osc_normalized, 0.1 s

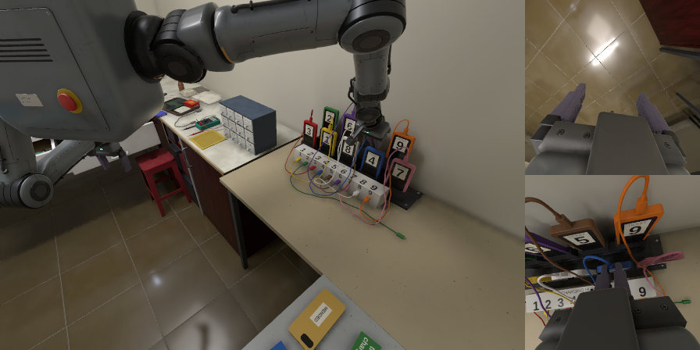R 358 -742 202, 43 -37 -82, -65 -76 0, 11. L 247 305 85, 0 0 -100, 0 -100 0, 94. Base. Camera -455 -503 672, 76 18 -62, 19 -98 -5

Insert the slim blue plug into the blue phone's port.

[0.000, 0.000, 0.000, 0.000, 0.000, 0.000, 0.99, 0.000, 0.000, 0.000, 0.000, 0.000, 0.000, -1.00, 0.000, 0.000, 0.000]
